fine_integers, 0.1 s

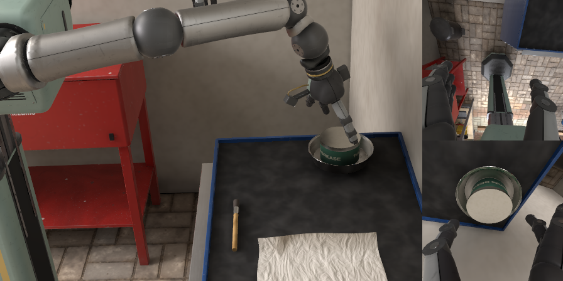R 783 -117 110, 28 13 -95, -37 93 2, 116, tips 0 -69 145, 23 101 131, 0 65 147, -23 101 131. L 473 110 297, 0 0 -100, 0 -100 0, 126, tips 0 76 145, 23 -74 147, 0 -74 147, -23 -74 147. Camera 638 -1482 953, -9 84 -54, 100 6 -8
78260,-11670,10957,-5310,27846,1110,11621,0,-6861,14506,2303,10112,13060,0,6530,14672,-2303,10114,13058,47333,10981,29685,-31405,-15,40,12610,0,7575,14485,2303,-7408,14653,0,-7408,14653,-2303,-7408,14653

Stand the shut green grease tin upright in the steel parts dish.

75585,-11319,13678,-5300,27871,1116,11539,0,-6696,14504,2303,10234,12892,0,6480,14662,-2303,10236,12890,47313,11007,29695,-31405,-17,18,12610,0,7575,14485,2303,-7408,14653,0,-7408,14653,-2303,-7408,14653
